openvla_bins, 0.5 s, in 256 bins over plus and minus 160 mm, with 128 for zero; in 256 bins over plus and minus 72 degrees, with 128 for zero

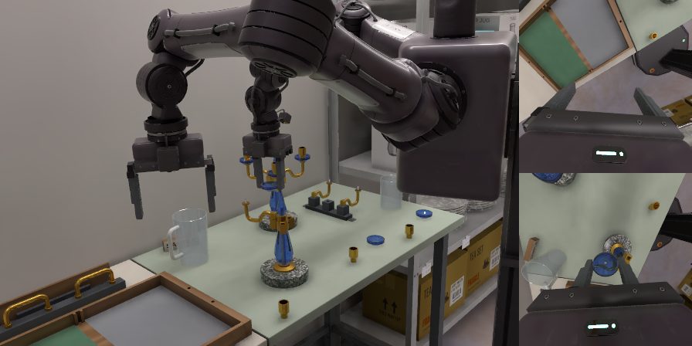R 27 25 1293, 9 95 29, 87 7 -49, 46. L -142 58 898, 6 95 30, 99 -9 10, 110. Base. Camera 638, -6 -95 -30

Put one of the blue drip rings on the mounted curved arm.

83 134 118 129 136 129 98 128 128 128 128 128 128 255 128 128 128
